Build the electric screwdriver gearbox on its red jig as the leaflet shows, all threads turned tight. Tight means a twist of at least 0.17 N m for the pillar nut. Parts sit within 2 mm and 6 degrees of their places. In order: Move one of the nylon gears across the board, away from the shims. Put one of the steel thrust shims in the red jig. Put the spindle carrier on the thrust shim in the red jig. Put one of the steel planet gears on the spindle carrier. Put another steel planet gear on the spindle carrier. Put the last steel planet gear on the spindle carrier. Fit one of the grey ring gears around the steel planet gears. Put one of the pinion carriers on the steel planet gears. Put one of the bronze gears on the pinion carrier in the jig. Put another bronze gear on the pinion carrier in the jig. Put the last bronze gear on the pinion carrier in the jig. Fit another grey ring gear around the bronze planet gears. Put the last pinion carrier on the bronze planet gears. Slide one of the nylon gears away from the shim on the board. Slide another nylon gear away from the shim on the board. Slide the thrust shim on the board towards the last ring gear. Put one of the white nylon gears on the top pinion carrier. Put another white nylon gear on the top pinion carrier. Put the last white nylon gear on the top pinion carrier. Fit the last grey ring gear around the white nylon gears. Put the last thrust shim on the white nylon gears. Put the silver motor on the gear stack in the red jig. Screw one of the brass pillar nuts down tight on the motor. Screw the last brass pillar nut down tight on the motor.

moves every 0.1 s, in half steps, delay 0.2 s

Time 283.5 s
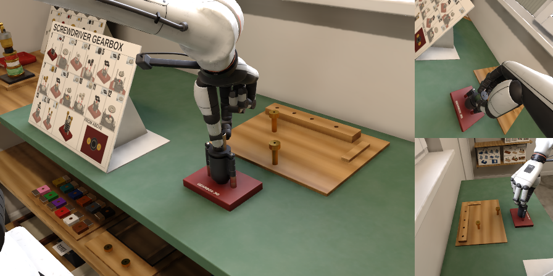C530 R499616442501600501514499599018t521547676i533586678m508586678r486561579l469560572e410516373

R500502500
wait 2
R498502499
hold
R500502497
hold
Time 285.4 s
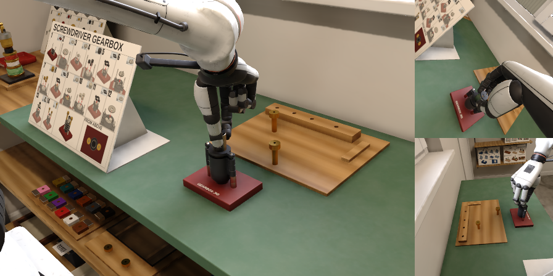C530 R499616442501600501514499599018t521547676i533586678m508586678r486561579l469560572e410516373

hold
R501506498
R501502498
R498502499
hold
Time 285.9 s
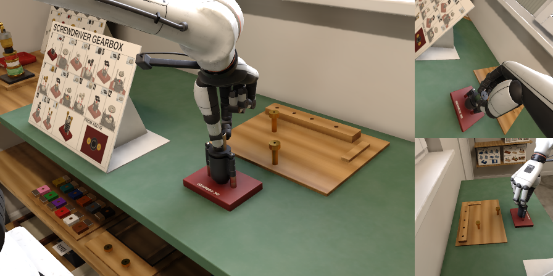C530 R499616442500600501514499599018t521547676i533586678m508586678r486561579l469560572e410516373

hold
R500500497
R501500496t500517495m501495499
hold
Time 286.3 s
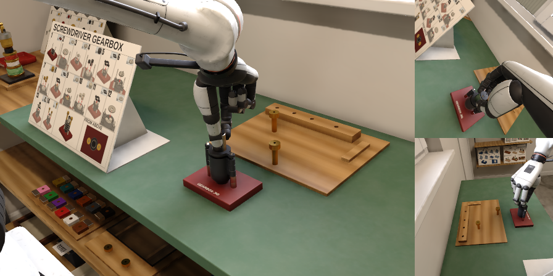C530 R499616442500600501514499599018t521547676i533586678m508586678r486561579l469560572e409516373

R502500497
R504502498
hold
R503500500
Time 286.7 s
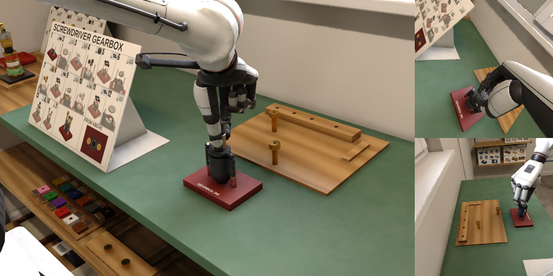C530 R499616442500600501514499599018t521547676i533586678m509587679r486561579l469560572e409516373

hold
R500502500
R498502499
R498502499
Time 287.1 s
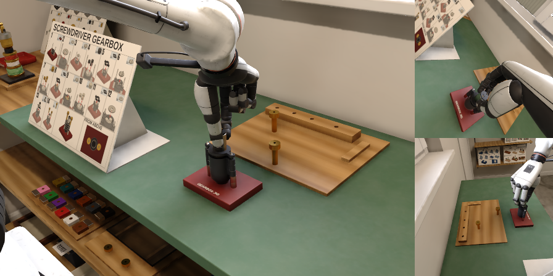C530 R499616442500600501514499599018t521547676i534586678m509587679r486561579l469560572e410516373

R500506497
R502510497
R502510497
Rm499493497
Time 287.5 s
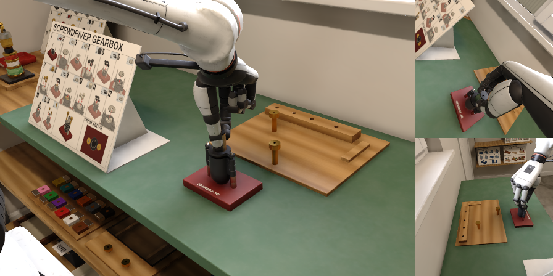C530 R499617442500600501514499599018t521547676i534586678m509587679r486561579l469560572e410516373

hold
hold
R502504497
R502502497
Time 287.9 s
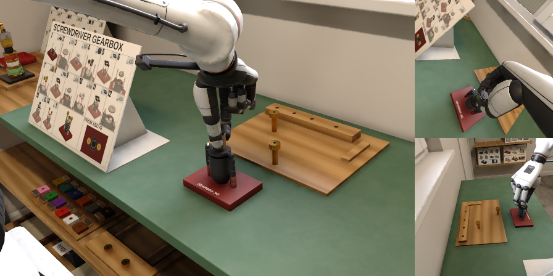C530 R499617442500600501514499599018t521547676i534586678m509587678r486561579l469560572e410516373

R501502496
hold
R501502496
R502502494
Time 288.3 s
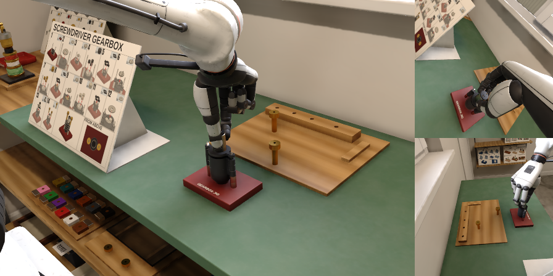C530 R499617442500600501514499599018t521547676i533586678m509587678r486561579l469560572e410516373

R504502495
R505502496
R507502498
R506502499
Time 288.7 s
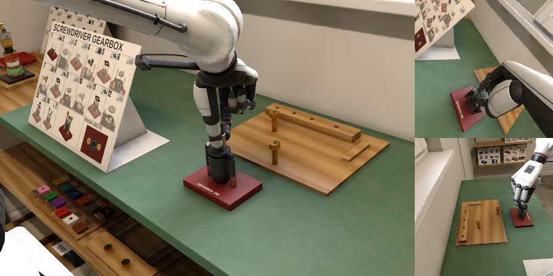C530 R499617442500600501514499599018t521547676i533586678m509587678r486561579l469560572e409516373

hold
R503502500
R500502500
R500502497
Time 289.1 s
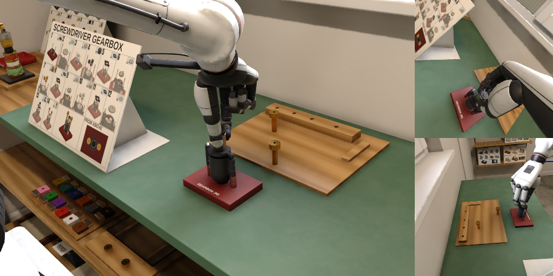C530 R499617442500600501514499599018t521547676i534586678m509587678r486561579l469560572e410516373

R498502496
R499502494
R502506497
R504508498
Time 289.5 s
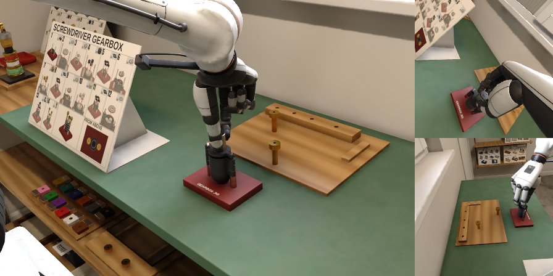C530 R498617442500600501514499599018t521547676i533586678m508587678r486561579l469560572e409516373

hold
R502508497
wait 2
R502502497t501511497i498489497m501497499
R502498497t500508498i499491497
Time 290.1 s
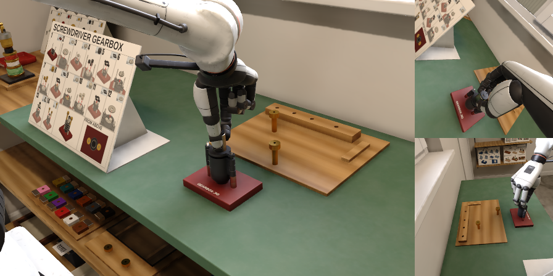C530 R499617442500600501514499599018t521547676i533586678m508587678r486561579l469560572e410516373

R500498497t500505499i499492498m500498499
R498500496t500504499i499493498m500498499
Rt500504499i499494498r500500501l501499501
R501500496t500503500i499495499r500499502l501499502
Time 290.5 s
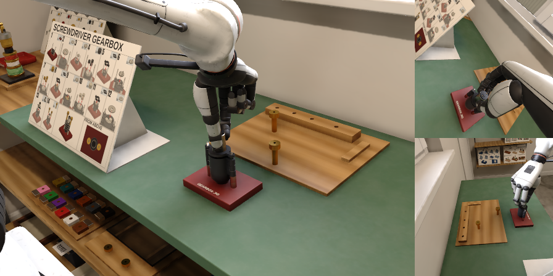C530 R498617442500600501514499599019t521546676i534586678m509588678r486561579l469560572e409516373

Rm500499500r500499503l501499503
R502502497t499503499i499496499r500499503l501499503
Rt499502499r500499503l501499503
R501504498r500499503l501499503
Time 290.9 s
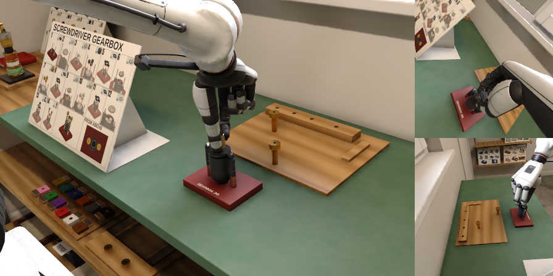C530 R498617442500600501514499599020t521546677i534587679m509588678r486560582l469559574e409516373

Rt500502500r500499503
R500504497l500499502
R500504497m500498499
R500504497r500500501
